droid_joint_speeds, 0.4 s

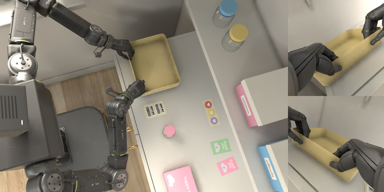R joints 37 14 -63 112 5 -63 68, 474 120 44, 19 48 -86, 92 22 32, 0, tips 14 31 104, 21 43 106, 3 42 103, -10 39 103, -24 40 92. L joints 65 83 -91 124 -156 18 -105, 472 247 43, 23 -38 -89, -93 19 -32, 0, tips 14 -31 104, 20 -44 106, 4 -43 103, -10 -40 102, -23 -41 92. Torso joints 644. Camera 409 -207 1203, 7 21 -97, 96 -28 0

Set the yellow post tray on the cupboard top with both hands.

[0.05, 0.00, 0.01, 0.03, 0.05, -0.05, 0.00, 1.00, 0.000, 0.000, 0.000, -0.002, -0.003, 0.000, 0.000, 0.000, 0.000, 0.000, -0.005, -0.002, 0.000, 0.000, 0.000, 0.09, 0.02, -0.02, 0.03, 0.17, 0.03, -0.13, 0.99, 0.000, 0.000, 0.000, -0.002, 0.002, -0.002, 0.000, 0.004, 0.000, 0.000, 0.000, 0.000, 0.000, 0.000, 0.000, 0.000]
